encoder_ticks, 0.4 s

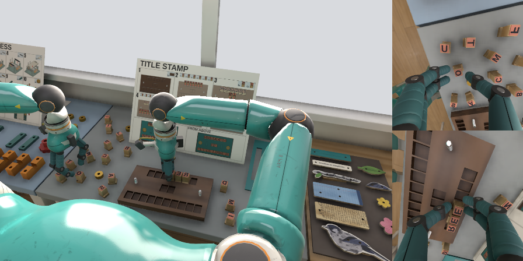R joints 121 41 -77 106 -84 88 -111, 433 14 852, 1 1 -100, 92 38 1, 21, tips 0 -20 146, 12 17 146, -12 19 147. L joints 135 101 -104 136 -79 78 45, 374 290 862, 0 0 -100, 97 -24 0, 28, tips 0 23 145, 12 -22 146, -12 -22 147. Torso joints 356. Base. Camera -77 -196 1451, 76 19 -63, 25 -97 1
3421,2515,1176,3257,1090,3046,786,21,0,-20,146,12,17,146,-12,19,147,3582,3200,869,3594,1150,2937,2562,28,0,23,145,12,-22,146,-12,-22,147,356,0,0,2048

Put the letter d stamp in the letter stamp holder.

3431,2620,1216,3302,1143,3088,774,27,0,-23,146,12,21,147,-12,22,147,3582,3199,869,3593,1150,2937,2562,28,0,23,145,12,-22,146,-12,-22,146,356,0,0,2048
